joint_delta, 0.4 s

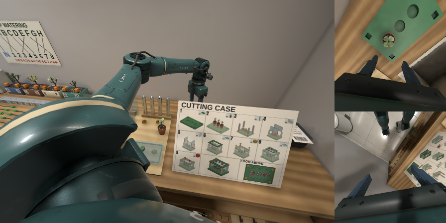R joints 131 39 -94 113 -52 97 -104, 329 -126 383, 0 0 -100, 0 100 0, 110. L joints 95 52 -106 62 -81 80 -7, 554 434 136, 1 -1 -100, -27 -96 0, 66. Torso joints 479. Base. Head 53 38. Camera 81 68 539, 47 62 -62, 80 -61 0

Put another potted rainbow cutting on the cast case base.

L543710494786440516601500 B500500500
